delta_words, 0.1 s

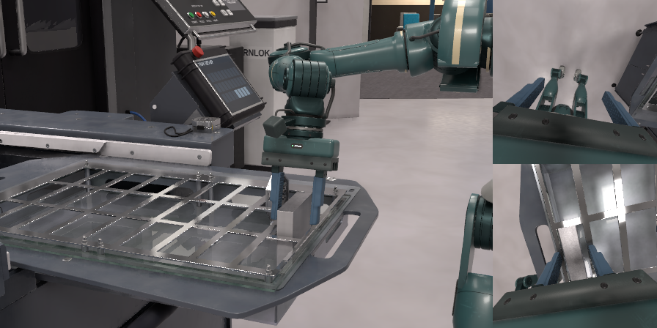R 75 327 935, -9 97 -21, -93 0 37, 52. L 486 145 854, 0 100 0, -93 0 37, 110. Camera 411, 0 25 97, 100 0 0

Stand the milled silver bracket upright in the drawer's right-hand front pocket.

R up 4 tipaway 0 L right 0
